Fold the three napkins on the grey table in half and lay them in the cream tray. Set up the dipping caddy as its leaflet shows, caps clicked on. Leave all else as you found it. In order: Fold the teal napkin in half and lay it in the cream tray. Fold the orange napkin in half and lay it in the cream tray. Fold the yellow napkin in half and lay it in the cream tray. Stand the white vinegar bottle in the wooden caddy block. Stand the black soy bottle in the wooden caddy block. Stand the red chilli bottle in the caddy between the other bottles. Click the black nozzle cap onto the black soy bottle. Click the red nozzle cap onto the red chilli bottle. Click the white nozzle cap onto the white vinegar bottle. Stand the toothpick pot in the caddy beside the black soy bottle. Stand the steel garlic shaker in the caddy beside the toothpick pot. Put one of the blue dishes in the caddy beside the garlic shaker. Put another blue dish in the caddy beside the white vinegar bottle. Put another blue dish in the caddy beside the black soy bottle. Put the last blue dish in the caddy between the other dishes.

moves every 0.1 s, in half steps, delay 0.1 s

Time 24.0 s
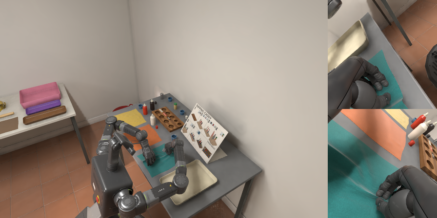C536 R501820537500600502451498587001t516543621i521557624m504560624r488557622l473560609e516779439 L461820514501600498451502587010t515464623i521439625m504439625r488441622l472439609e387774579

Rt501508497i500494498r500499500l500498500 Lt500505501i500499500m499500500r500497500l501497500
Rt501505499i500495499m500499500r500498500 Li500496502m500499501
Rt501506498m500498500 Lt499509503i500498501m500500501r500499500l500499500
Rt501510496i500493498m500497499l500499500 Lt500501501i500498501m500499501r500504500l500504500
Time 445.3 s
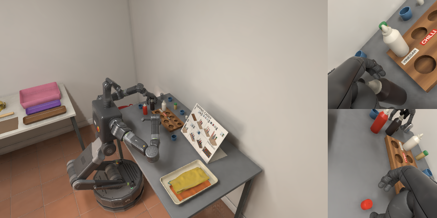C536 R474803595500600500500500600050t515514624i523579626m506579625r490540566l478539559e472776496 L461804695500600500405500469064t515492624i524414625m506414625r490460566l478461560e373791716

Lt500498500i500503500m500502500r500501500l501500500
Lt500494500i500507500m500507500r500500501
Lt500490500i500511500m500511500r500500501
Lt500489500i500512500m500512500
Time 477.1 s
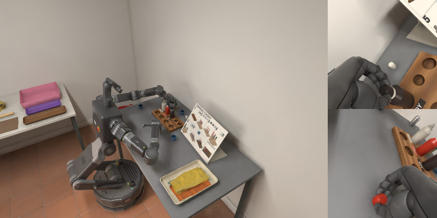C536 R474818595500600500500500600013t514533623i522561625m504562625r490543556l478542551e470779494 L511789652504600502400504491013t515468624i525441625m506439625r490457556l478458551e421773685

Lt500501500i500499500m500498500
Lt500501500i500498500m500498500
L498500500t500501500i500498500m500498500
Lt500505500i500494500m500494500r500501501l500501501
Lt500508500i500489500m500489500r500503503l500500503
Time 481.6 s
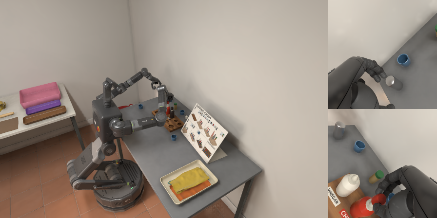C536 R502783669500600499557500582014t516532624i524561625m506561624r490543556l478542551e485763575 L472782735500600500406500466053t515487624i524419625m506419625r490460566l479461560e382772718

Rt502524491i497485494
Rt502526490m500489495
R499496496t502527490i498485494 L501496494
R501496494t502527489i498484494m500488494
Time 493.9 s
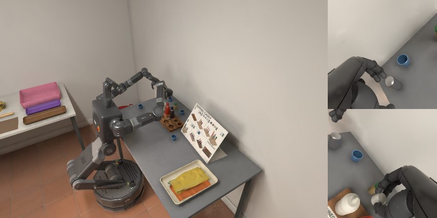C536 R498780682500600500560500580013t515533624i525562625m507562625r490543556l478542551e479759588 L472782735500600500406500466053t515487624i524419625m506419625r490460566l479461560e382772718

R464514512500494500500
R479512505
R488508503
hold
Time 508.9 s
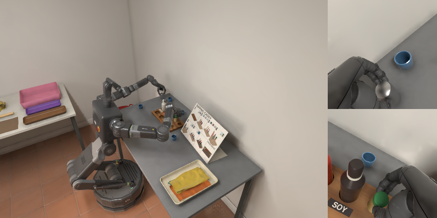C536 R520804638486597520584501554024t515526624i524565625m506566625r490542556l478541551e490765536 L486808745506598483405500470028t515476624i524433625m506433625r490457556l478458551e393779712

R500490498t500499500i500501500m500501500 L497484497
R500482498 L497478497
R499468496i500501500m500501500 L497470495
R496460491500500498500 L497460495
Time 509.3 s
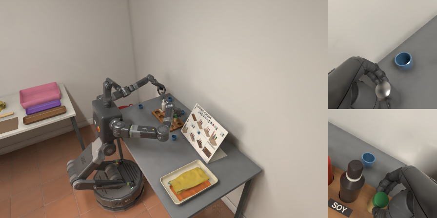C536 R520803637486597520584501554027t515524624i524566625m506568626r490542556l478541551e490765536 L486806744506598483405500470028t515476624i524433625m506433625r490457556l478458551e393778712

R489456468495502497500t500495500i500506500m500506500r500499501l500499501 L498450490
R483460440493502495500t500497500i500505500m500504499r500498502l501498502 L498440482
R478472417490504494500t500492500i500509500m500508499r500499506l501497503e488478435 L503428467e507468503
R477482403490504494500t500498500i500502500m500501500r500499505l501499505e483482424 L504418452500502500500
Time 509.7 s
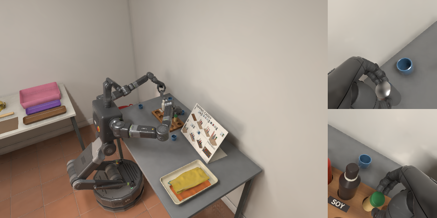C536 R519795632488598518584500554034t515522624i524571625m506572626r490541557l478540552e490761532 L486797743506598483405500470028t515476624i524433625m506433625r490457556l478458551e393774712

R478494400489502494500t500494500i500506500m500505500 L507414439500504500500
R484502401490502494500t500498500i500502500m500502500r500500502l500500502 L509420428
R489510404490502494500t500493500i500508500m500507500r500500502l500500502 L512432424500504500500
R493514403490504494500t500498500i500502500m500502500r500500502 L512442424500506500500
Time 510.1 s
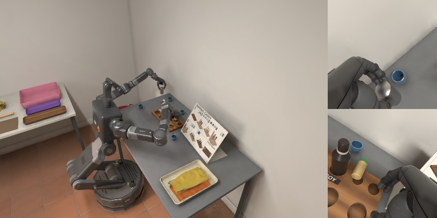C536 R515794614493599512585500552045t515516624i524577625m506577625r490540562l479539557e486759517 L487782733505598483404500471028t515476624i524433625m506433625r490457556l478458551e395769712

R493516405489504496500t500494500i500506500m500506500r500500502l500500502 L511452420498506500500
R494520409489502496500t500498500i500501500m500502500r500500502 L510458414498506500500
R494528417491500496500t500493500i500507500m500507500l500500501 L510464408498506500500
R496536425491500496500t500498500i500502500m500502500 L514468405500506500500
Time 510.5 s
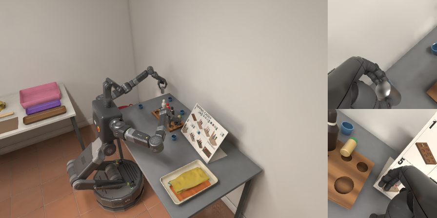C536 R514797595497600506587500550056t515511624i524582625m506582625r490540565l478539559e479760502 L490773717505598483403500474028t515476624i524433625m506433625r490457556l478458551e398766711

R497552439493500495500t500495500i500505500m500505500 L516474404500506500500
R498564453493500495500t500498500i500502500m500502500 L518478404500506500500e528490479
R498562474i500502500m500502500 L520486405498506500500
R498548490 L525492409498506500500
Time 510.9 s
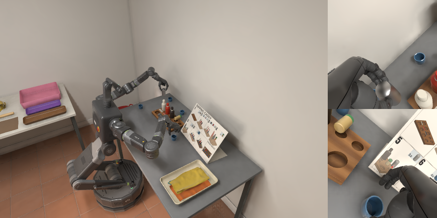C536 R513807582500600501587500550065t515507624i524587626m506587625r490540566l478539559e471763493 L493768698504598483402500478028t515476624i524433625m506433625r490457556l478458551e403765707

R498530500 L527498408
R498518500 L529498410500504500500
R498506500 L531498409500504500500
L531498407500506498500
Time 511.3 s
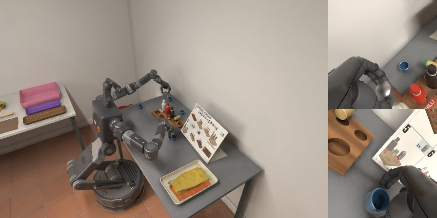C536 R514815581500600500587500550065t515506624i524587626m506587625r490540566l478539559e471764492 L498767681503598483402500481028t515476624i524433625m506433625r490457556l478458551e410765701

L533498409
L536498410500504498500
L538498414500504500500
L539502416500506500500
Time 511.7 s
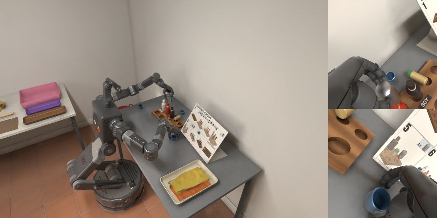C536 R513815581500600500587500550065t515506624i524587626m506587625r490540566l478539559e471765492 L506767661503598483401500484028t515476624i524433625m506433625r490457556l478458551e420763689

L542508419500506500500e539482442
L544514421500506498500e535484443
L546526422500506498500e531478446
L547538424500506498500e524474452
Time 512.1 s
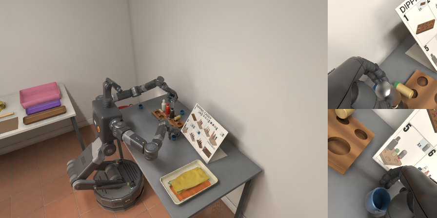C536 R513815581500600500587500550065t515506624i524587626m506587625r490540566l478539559e471765492 L513769646502598483401500488028t515476624i524433625m506433625r490457556l478458551e425760681

L544548431500504500500e520476453
L540556438500504500500e517480455
L535564445e517490455
L532572452e512492461
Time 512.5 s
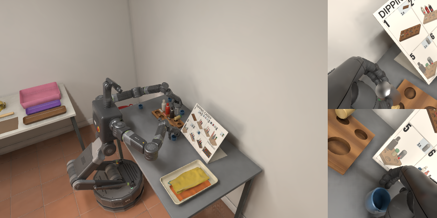C536 R513815581500600500587500550065t515506624i524587626m506587625r490540566l478539559e471765492 L522778632501599483400499491028t515476624i524433625m506433625r490457556l478458551e429756672

Re500492500 L523570466e510500469
L513562483e505506485
L503550493e501508496
L498538500e500510500
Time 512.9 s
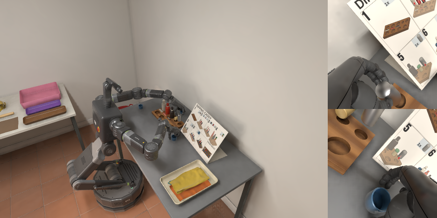C536 R514815581500600500587500550065t515506624i524587626m506587625r490540566l478539559e471764492 L527792625501599483400500492028t515476624i524433625m506433625r490457556l478458551e431755666

L496526501e500510500
L496518501
L496510501
L498504500
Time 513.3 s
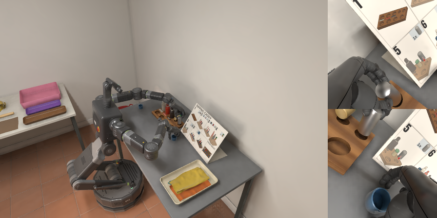C536 R513815581500600500587500550065t515506624i524587626m506587625r490540566l478539559e471764492 L528798625501599483400500492028t515476624i524433625m506433625r490457556l478458551e431757667

L496502501t503479494i498511497m501508497
hold
hold
hold
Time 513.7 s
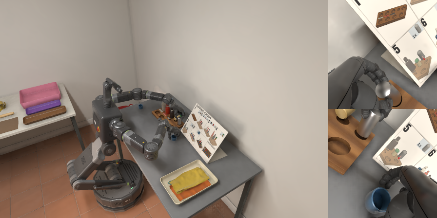C536 R513815581500600500587500550065t515506624i524587626m506587625r490540566l478539559e471764492 L528800625501599483400500492028t515476624i523433625m507433625r490457556l478458551e431758667

hold
hold
hold
R497496503 L497496503
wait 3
L496494501
L496488501
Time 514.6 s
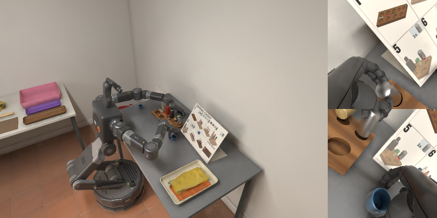C536 R513815581500600500587500550065t515506624i524587626m506587625r490540566l478539559e471764492 L528800625501599483400500492028t516476624i523433625m507433625r490457556l478458551e431758667

L496478501
L496468499
L496458499
L491448498
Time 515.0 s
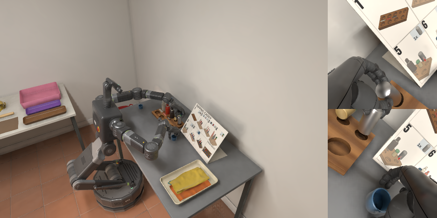C536 R513815581500600500587500550065t515506624i524587626m506587625r490540566l478539559e471764492 L527797625501599483400500492028t516476624i523433625m507433625r490457556l478458551e431756667

L473438500500498500500e493462514
L454430504e480444537
L433432511500496500500e466444559
Rt500499500i500501500 L419440516498494500500e459450566
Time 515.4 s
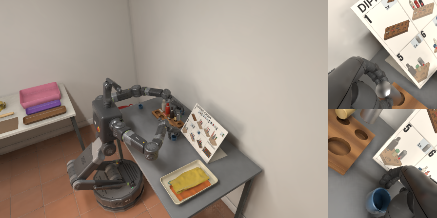C536 R513815581500600500587500550065t515506624i524587626m506587625r490540566l478539559e471764492 L524786625502599483400500491028t516476624i523433625m507433625r490457556l478458551e429749670

R498492500 L417456522498494500500
R498486500t500498500i500502500m500502500 L421470530500494500500
R498472500 L420478536500494502500
R497460503t500497500i500503500m500503500 L417480543500494502500
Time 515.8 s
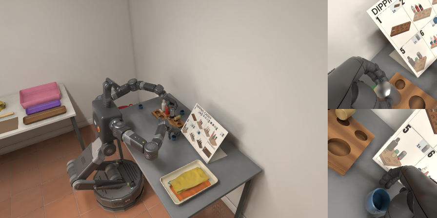C536 R513814581500600500587500550067t515506625i524588626m506588625r490540566l478539559e471763492 L509777629503598483401501487028t516476624i523433625m507433625r490457556l478458551e421742684

R498450509m500503500 L415482550498494502500
R498444521t501497500i500503500m500503500 L414486556498494500500e435490568
R504444548500498500500t501497500i500503500m500503500 L417488561500494500500
R510446576500496500500t500497500i500503500m500503500 L420490565500494502500
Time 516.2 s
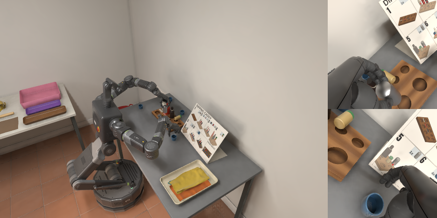C536 R513806583500600500587500550073t515503625i524591626m506591625r490540566l478539559e472762494 L494774638504598483402501483028t516476624i523433625m507433625r490457556l478458551e410740697

R512460594500494500500t500497500 L431492568500494502500
R515474597500494500500t500497500i500503500m500503500 L438496573498494502500
R515488597e542490589 L445496576500494500500
R517494595500496498500t500498500m500502500 L449498577500494500500
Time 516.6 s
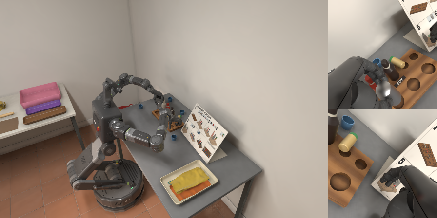C536 R517798601499600500585501553081t515498625i524595626m507595625r490540566l478539559e484760513 L479773653504598483402500478028t516476624i523433625m507433625r490457556l478458551e393741711

R517496597500496498500 L451498576t501479494
R520498598t500498500i500501500m500502500 L452502578500496502500e430512534
R519498596500496500500t500499500 L454502580500494502500
R516498593t500499500i500502500 L456502581500494500500
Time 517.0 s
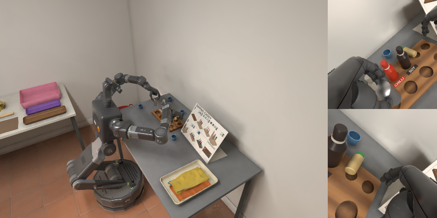C536 R521798620499600499583501555085t515496624i524597626m507597625r490540566l478539559e489759531 L470773669505598483403500475028t515476624i523433625m507432625r490457556l478458551e380743718

R513496587502496498500 L458504581500494500500
R510500584t500498500i500502500m500502500e505496581 L463506582
R509514578502498498500t500499500e500500576 L468506577500496500500e444516514
R505530571502498500500 L474506569
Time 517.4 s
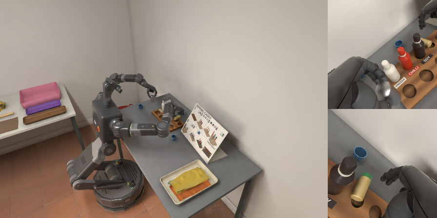C536 R524798635500600499582501557088t515495624i524599626m507598625r490540566l478539559e491759543 L464774683505598483404500472028t515476624i523433625m507432625r490457556l478458551e370746721

R502542545 L480504558
R500546518 L485506544502498502500
R500540502 L490502529
R500534498 L493500516
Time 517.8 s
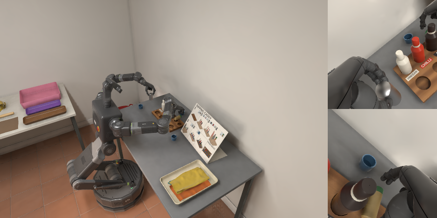C536 R525805645499600500582501558090t515495624i524600626m507600625r490540566l478539559e491762552 L460776695505598483405500470028t515476624i523433625m507432625r490457556l478458551e362749723

R499524496 L495498507500498500500
R497516497
R500504498
R500500498
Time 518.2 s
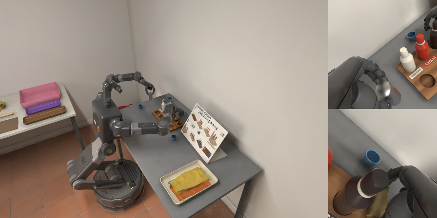C536 R525811645500600500582500558090t515495624i524600626m507600625r490540566l478539559e491765552 L459776697505598483405500469028t515476624i523433625m507432625r490457556l478458551e360750723

hold
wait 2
L499498496
R499498496 L501498496
L503498493
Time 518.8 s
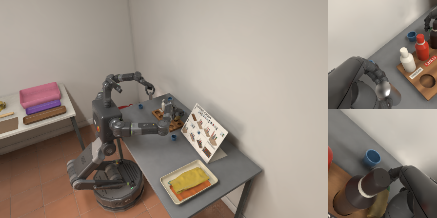C536 R525811645500600500582500558090t515495624i524600626m507600625r490540566l478539559e490765552 L459776697505598483405500469028t515476624i523433625m507432625r490457556l478458551e360750723

R501498496
hold
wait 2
R497498497t500504500i500496500m500496500
R497500495t500504501i499498500m500498500
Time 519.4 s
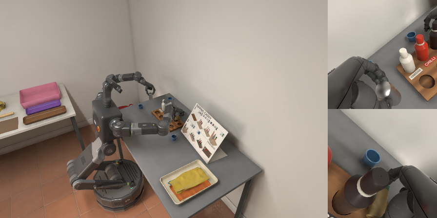C536 R525811645500600500582500558090t515495624i524600626m507600625r490540566l478539559e491765552 L460777697505598483405500469028t515476624i523433625m507432625r490457556l478458551e361749723

Rt500501500
Rt500505500i500496500m500495500
Rt500509499i500489500m500489500
Rt500510500i500489500m500488500
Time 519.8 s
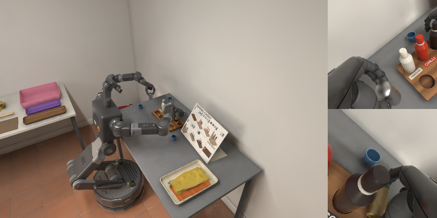C536 R525811644500600500582500558082t515498625i523596626m507596625r490540566l478539559e491765552 L460777697505598483405500469028t515476624i523433625m507432625r490457556l478458551e361749723

Rt500510500i500490500m500488500
Rt500502500i500501500m500499500
Rt500510500i500499500m500498499r500500499l501500499
Rt500517500i500496500m500495499r500500497l501501497
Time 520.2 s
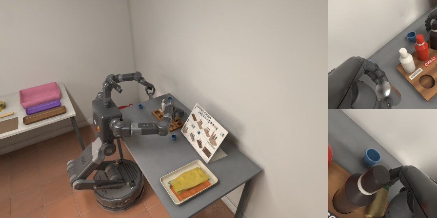C536 R525812644500600500582500558068t515504624i524587626m507587626r490540566l478539559e491765552 L460777697505598483405500469028t515476624i523433625m507432625r490457556l478458551e361749723

Rt501519499i499493500m499492499
Ri499491500m499490499r500500497l501500497
R500494498r500500497l500500498
R500490498m500489499l500500498
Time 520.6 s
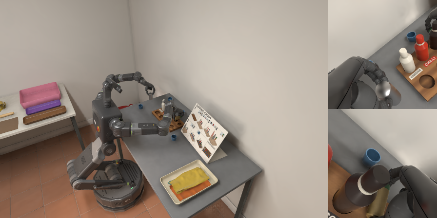C536 R525812644500600500582500558067t515507625i523589626m506589625r490540563l479540556e491765552 L460777697505598483405500469028t515476624i523433625m507432625r490457556l478458551e361749723

R500484498m500490499r500500497l500500498
R499478496
R498472490t500518499r500501497l500501498
R494468483500498500500
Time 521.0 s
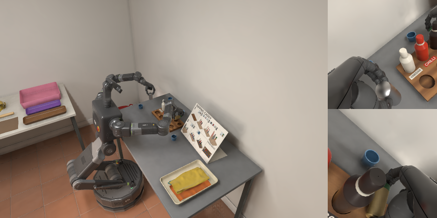C536 R525809644500600500582500558067t515506625i523588626m506588625r490540559l479540554e491764552 L460777697505598483405500469028t515476624i523433625m507432625r490457556l478458551e361749723

R475466462500496500500e502480465
R455468444500494500500r499501499l500501499
R444478441500490500500
R443490453500484500500
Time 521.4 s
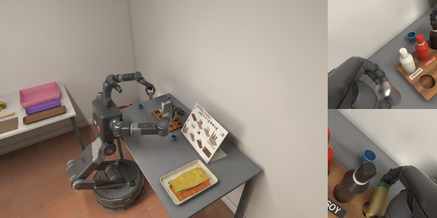C536 R521804639500600500580500559067t515506625i523588626m506588625r490541557l478541552e491761545 L460777697505598483405500469028t515476624i523433625m507432625r490457556l478458551e361749723

R445498465498478500500r500501499
R446500471498470500500
R449500472500464502500
R451498472500462502500
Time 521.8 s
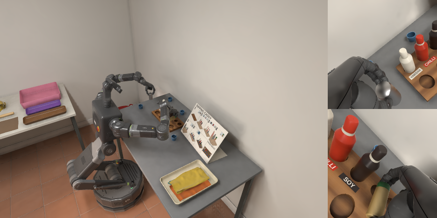C536 R510803631501600500571500570067t515506625i523588626m506588625r490542556l478541551e490761535 L460777697505598483405500469028t515476624i523433625m507432625r490457556l478458551e361749723

R453498473500460502500e493498461 L498496498t503479494i499510497m499508498
R456498477500460500500
R458500478500460500500
R457500481500462500500
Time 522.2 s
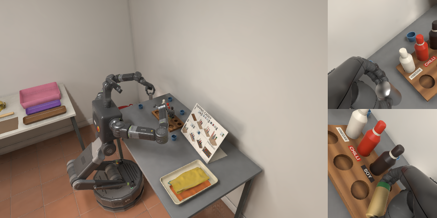C536 R500803626501600500548500588067t515506625i523588626m506588625r490542556l478541551e488762525 L460777697505598483405500469028t516475624i524432625m506432626r490457556l478458551e361750723

R457502483500464502500
R456502485500464502500
R454504488500462500500
R453504492500462500500
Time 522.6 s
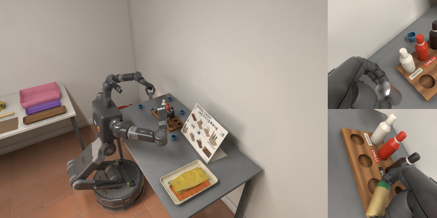C536 R493803623500600500528500596067t515506625i523588626m506588625r490542556l478541551e487763522 L460776697505598483405500469028t516475624i524432625m506432626r490457556l478458551e361750723

R454504494500462500500
R454506494500462500500
R454508496500462500500t499517499i500491500r500501499
R456508497500464502500e501504506
